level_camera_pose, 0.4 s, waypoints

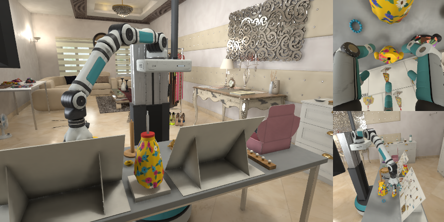R -350 391 720, 0 100 0, 62 0 -79, 100, tips 0 -58 146, 55 -18 146, 34 47 147, -34 47 146, -55 -17 146. Base. Camera 493, 0 24 97, 100 -1 0
R412598430500600500562500421100t500500500i500500500m500500500r500500500l500500500 B500500500

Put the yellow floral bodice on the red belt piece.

R412602430500600500561499421100r500499500
